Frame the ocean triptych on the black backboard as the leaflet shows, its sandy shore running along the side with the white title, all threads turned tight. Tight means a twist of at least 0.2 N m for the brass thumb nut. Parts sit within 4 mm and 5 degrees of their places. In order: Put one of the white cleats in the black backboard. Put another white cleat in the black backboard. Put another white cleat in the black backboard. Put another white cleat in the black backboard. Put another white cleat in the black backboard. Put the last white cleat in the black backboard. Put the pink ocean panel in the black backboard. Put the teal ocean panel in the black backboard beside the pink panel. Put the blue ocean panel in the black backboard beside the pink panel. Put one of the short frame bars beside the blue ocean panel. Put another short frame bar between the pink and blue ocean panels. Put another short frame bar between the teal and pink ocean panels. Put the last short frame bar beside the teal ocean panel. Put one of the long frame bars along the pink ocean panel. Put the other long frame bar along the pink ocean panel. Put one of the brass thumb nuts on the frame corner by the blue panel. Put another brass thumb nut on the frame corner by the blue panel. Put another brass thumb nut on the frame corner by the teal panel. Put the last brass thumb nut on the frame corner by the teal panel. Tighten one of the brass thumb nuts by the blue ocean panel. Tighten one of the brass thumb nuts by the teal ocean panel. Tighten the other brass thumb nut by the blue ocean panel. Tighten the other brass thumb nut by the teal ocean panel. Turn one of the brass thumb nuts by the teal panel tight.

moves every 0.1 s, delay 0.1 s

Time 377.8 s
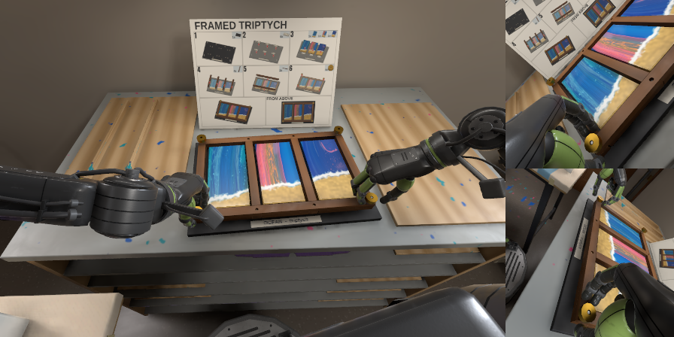C550 R567612324500600499401500515032t515523624i524570625m506571625r490541565l478540559e629558261 L469613315500600500481500402033t515477624i524429625m506429625r490460566l479461559e392538281 E484550

R498475507500484500500 L498472514500491500500
R498479511500475500500 L496478532500482500500e515484508
R498489513500469500500 L495491549500472500500e527493520
R498496515500467500500 L495499557500467500500e535501526
R497498515500467500500 L495501558500466500500e537506526
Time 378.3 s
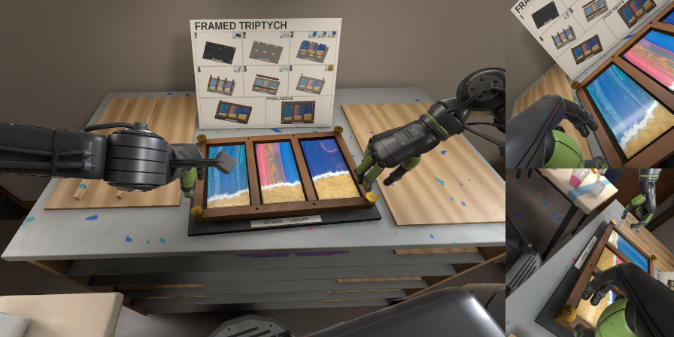C550 R567603329500600500402500480033t515523624i524570625m506571625r490540566l478539560e626555274 L468603329500600500508500400033t514477624i524429625m506429625r490460566l479461559e398531284 E484550

R497498514500467500500 L494501557501466500500e540509525
R497499513500467499500 L494500556501466500500e544512524
R498499513501466499500 L495501552501468500500e547514522
R498499514501466500500 L496501546501472500500
R498499514500467500500 L496500537501478501500
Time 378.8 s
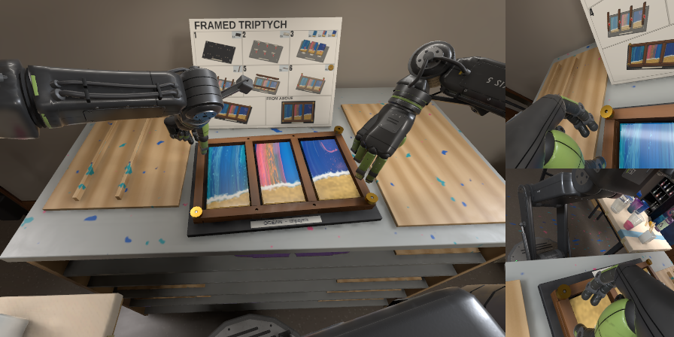C550 R566603337500600500433500426033t515523624i524570625m506571625r490540566l478539560e616549295 L465604360500600499565499424033t514477624i524429625m506429625r490460566l479461559e420536296 E484550

R497500513500467500500e475493530 L497500527501484501500e532521509
R497499513501467500500e475493526 L498500514501491500500e519516506
R497498513501466499500e475494524 L498500503e507507502
R497499513500466499500e475490521 Le502503501
R498499514500467500500e475483518
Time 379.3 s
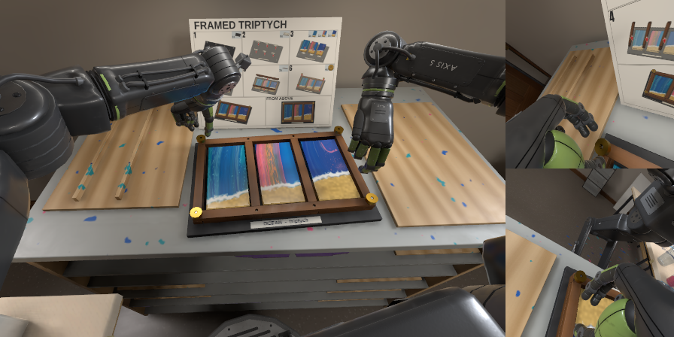C550 R565603344500600500491500400033t515523624i524570625m506571625r490540566l478539560e603546310 L464605372500600499582499443033t515477624i524429625m506429625r490460566l479461559e434544300 E484550

R499499514501467500500e477483515
R499499514501467500500e479485512
R498499513500466500500e481488510
R497499513500466499500
R497499513500466499500
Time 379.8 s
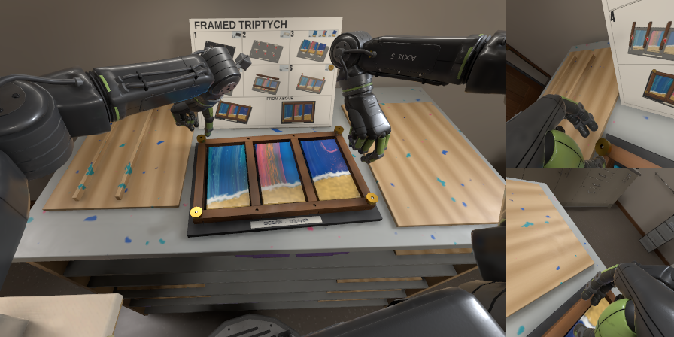C550 R564603353499600500552500414033t515523624i524570625m506571625r490540566l478539560e592538317 L464605372500600500582500443033t515477624i524429625m506429625r490460566l479461559e434544301 E484550

R498500514500466500500
R498500514500467500500
R498499513501467500500
R498499513501466500500
R498499513500467500500e503495497
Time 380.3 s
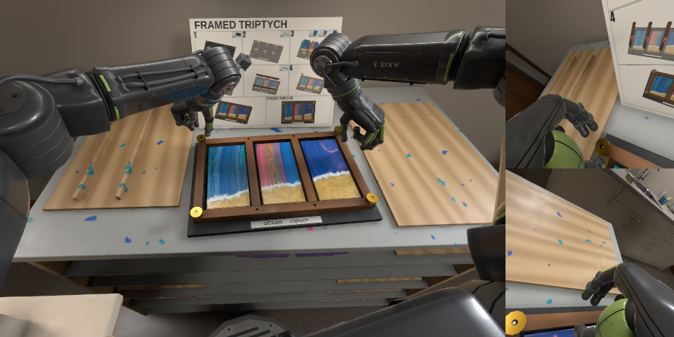C550 R563604361500600500593500462033t515523624i524570625m506571625r490540566l478539560e589536319 L464605372500600500582500443033t515477624i524429625m506429625r490460566l479461559e434544301 E484550

R498499513500467500500e505495496
R498499514500466500500e510501494
R498499514500467500500
R498500513500467500500
R498499513500466500500
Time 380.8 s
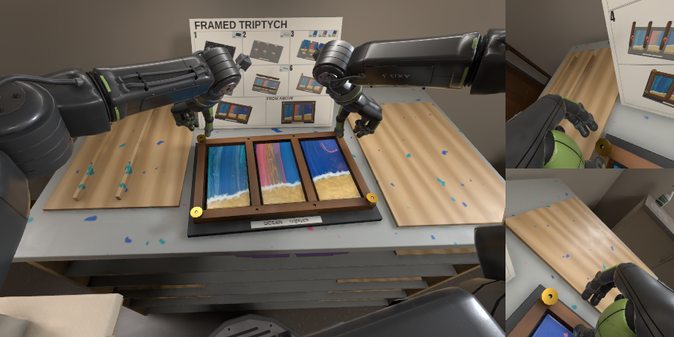C550 R563604369500600499597500525033t515523624i524570625m506571625r490540566l478540560e593535316 L464605372500600500582500443033t515477624i524429625m506429625r490460566l479461559e434544301 E484550

R498499513500467500500
R498499514501467501500
R497500514501466501500
R497500513500466500500e518512487
R498499513500467500500
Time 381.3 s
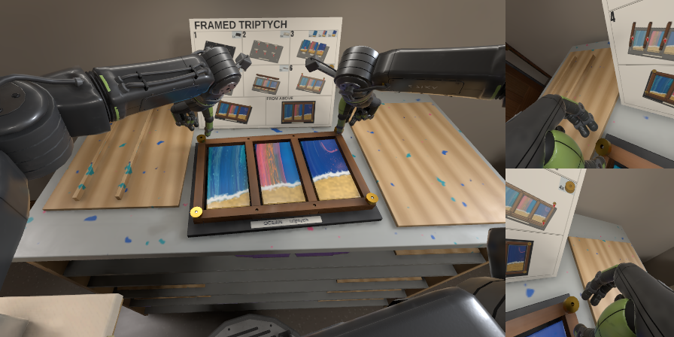C550 R562604378500600499563500578033t515523624i524570625m506571625r490540566l478540560e602537310 L464605372500600500582500443033t515477624i524429625m506429625r490460566l479461559e434544301 E484550

R499499509500478501500
R499498503501492501500
hold
R499499498
R500499498500500500500
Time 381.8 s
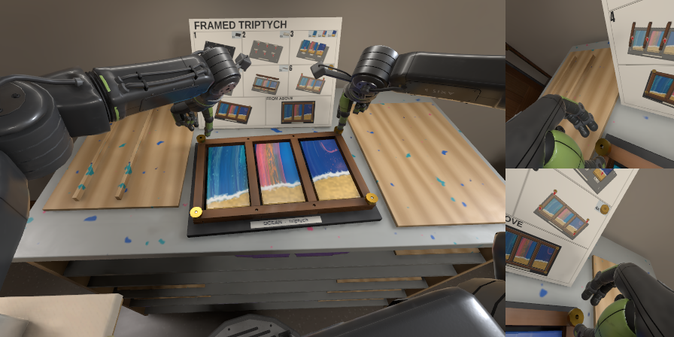C550 R561604382500600500534500594033t515523624i524570625m506571625r490540566l478540560e606540306 L464605372500600500582500443033t515477624i524429625m506429625r490460566l479461559e433544301 E484550

hold
hold
L500498498
hold
hold
hold
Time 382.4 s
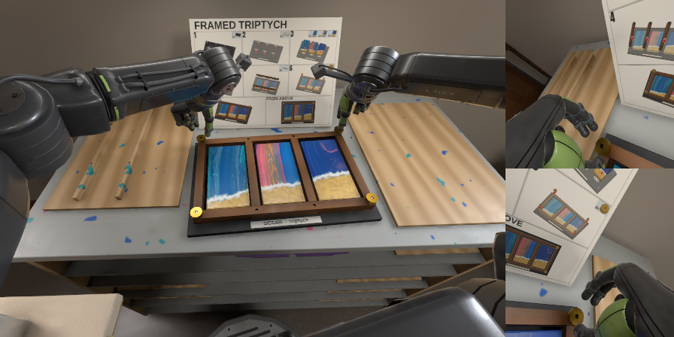C550 R561605382500600500534500594033t515523624i524570625m506571625r490540566l478540560e607541306 L464605372500600500582500443033t515477624i524429625m506429625r490460566l479461559e433544301 E484550

R499506498t500501500m500499500 L498507499t500499500i500501500
R499513498t500506499i499498500m500497499r500501498l501500498 L498515499i499500500e500519502
R499515498t500501500i500499500m500499500r500501500l501500500 L498517499t501495499i499502499m500503499r500500499l500500499e501522503
R499512499t500505499i500497499m500497499r500500499l501500499 L498513499t500498500i500502500m500503500r500500499l501500500e500516501
R499507499t500499500i500499500m500499500r500500501l500500501 L499507499t501497500m500502500e503510502
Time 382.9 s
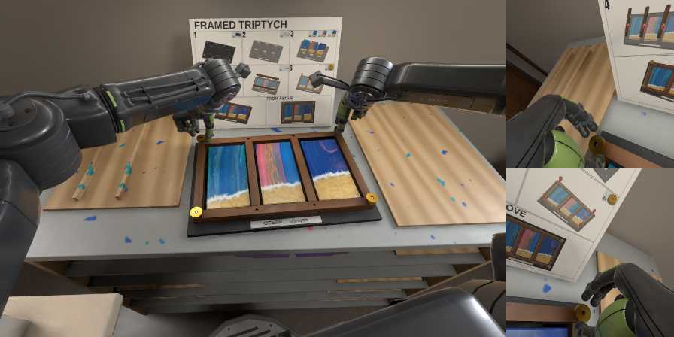C550 R561610381500600500534500594028t515526624i524569625m506569625r490541565l479540559e606542306 L464611372500600500582500443030t515475624i523430625m506431625r490460566l478461559e433549301 E484550

R499503498t500504500i500498500m500497500r500500499l500500499 L500503499t500498501i500502501m500503501r500500501l500500501e503507501
Rt501508499i499497500m500496499r500500497l500500497 L500501498t500497500i500504500m500505500e501505500
Rt501510498i499495499m500495499l501500497 Lt500496500i500505500m500505500
R500499499t501510498i499495499m500495499r500500497 Lt500496500i500505500m500506500
Ri500496499m500496499r500500497l501501498 L500499499t500496500i500505500m500500499
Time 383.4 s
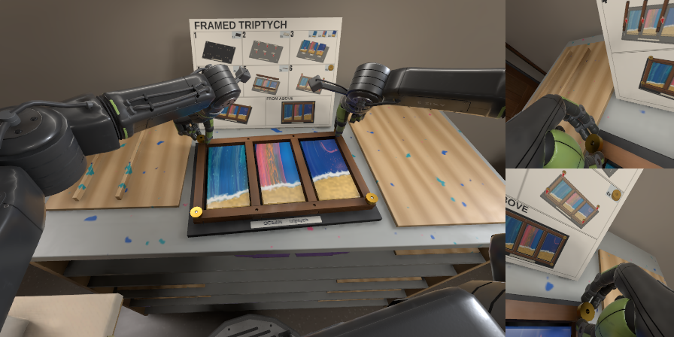C550 R561612381500600500534500594020t515530623i523565625m506565624r490540563l479540556e606543307 L463613372500600500582500443021t515471624i524435625m506435626r490460567l478461560e432553301 E484550

Rt501510498l500500498 Lt500498500i500501500m500502499r500500499
Ri500496499r500500497l500500498 Lt501493498i499503499m500504498r500500498l501500498
Rt501511497m500496499r500501497l500500498 Lt501490497i499504498m500507498r500500497
R499499500500501500500i499495499l500501498 Lt501493497m500505498r500500497l501499497
R499499500500504500500r500501498l500501498 L500499499500504500500t501492497i499506498m499506498r500500497
R499499499500510500500r500501498 L500499499500510500500t501491498r500500497l501500497e490505499
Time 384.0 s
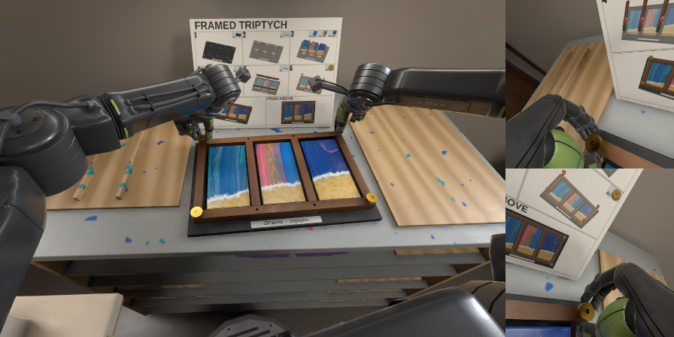C550 R561612382500600500535500594019t515530624i523564624m506564624r490541558l479540553e606543307 L464613373500600500582500443019t515470624i524436625m507436625r490460564l479461558e433553301 E484550

R500499499500527500500i500496499l500501499 L500499499500527500500t501490498m500507498r500500497l500500498
R500499499500543500500r500501499l500501499e468493526 L500499500500543500500i499507499m500507498r500500497l500500498
R499498499500550499500 L500499500500549500500t501489497r500500497l500500498
R499498499500552499500 L500499499500551500500t501488497l500499498
R500498499500550499500t502511497r499501499 L501499499500549499500t501487496r500499497l500499498
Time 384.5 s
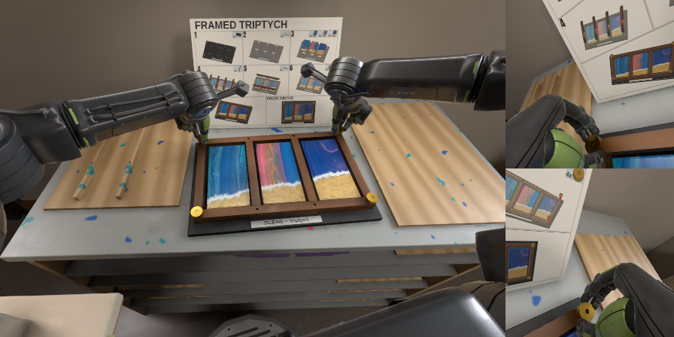C550 R561612382499600499579501561019t515530624i524564625m506564625r490542556l478542551e595541316 L464613373499600499538500408018t515470624i523437625m506438625r490460560l479460554e418553298 E484550

R500498498500546499500 L501499499500546499500t501486496l500499498
R499498498500542499500 L501499499501543500500t501487496
R499498498500539500500 L501499499501540500500r500499499l500499499
R499498498501537500500 L501499499500537500500
R499498498500536500500 L501498499500536500500
